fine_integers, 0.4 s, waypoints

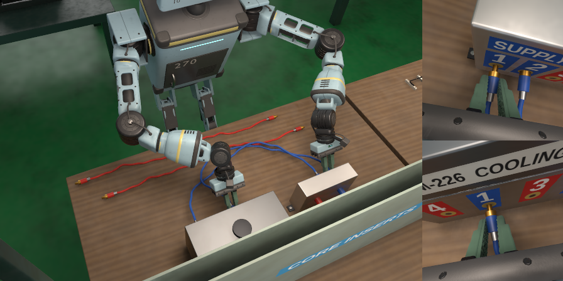R 669 -93 881, 61 0 -79, 2 -100 1, 16. L 666 317 881, 57 0 -82, 1 -100 1, 16. Base. Camera 1114 -410 2015, -53 26 -81, 40 92 3
66910,-9296,88123,29704,290,10048,1568,66613,31682,88103,29895,245,9451,1634,0,0,0

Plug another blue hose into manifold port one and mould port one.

67577,-9247,88146,29698,280,10056,25,67302,31656,88037,29900,239,9446,31,-11,-3,-1
